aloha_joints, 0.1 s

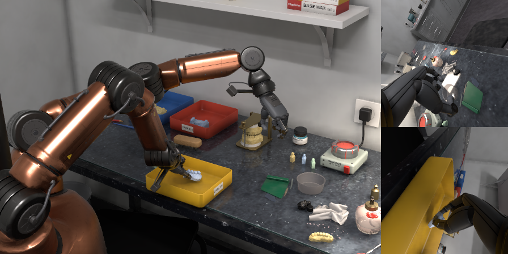R joints -44 64 -6 102 -31 -27 -53, 436 263 41, 67 22 -71, -31 95 0, 9, tips 15 23 105, 13 51 106, 6 38 52, -8 37 46. L joints 19 69 65 31 -54 77 -53, 669 193 175, -1 9 -100, -52 85 9, 25, tips 13 -13 91, 13 -66 91, 6 -37 62, -9 -34 55. Torso joints 21. Camera 254 -1210 881, 12 90 -42, 99 -14 -2
[0.331, 1.211, 1.128, 0.549, -0.944, 1.335, -0.932, 0.32, 0.013, -0.013, 0.091, 0.013, -0.066, 0.091, 0.006, -0.037, 0.062, -0.009, -0.034, 0.055, -0.759, 1.110, -0.106, 1.789, -0.533, -0.466, -0.924, 0.11, 0.015, 0.023, 0.105, 0.013, 0.051, 0.106, 0.006, 0.038, 0.052, -0.008, 0.037, 0.046, 0.021]

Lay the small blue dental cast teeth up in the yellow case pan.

[0.330, 1.212, 1.128, 0.548, -0.944, 1.336, -0.932, 0.31, 0.013, -0.013, 0.091, 0.013, -0.066, 0.091, 0.006, -0.037, 0.062, -0.009, -0.034, 0.054, -0.760, 1.112, -0.106, 1.789, -0.532, -0.468, -0.924, 0.00, 0.015, 0.036, 0.101, 0.015, 0.038, 0.101, 0.006, 0.038, 0.053, -0.008, 0.036, 0.047, 0.021]
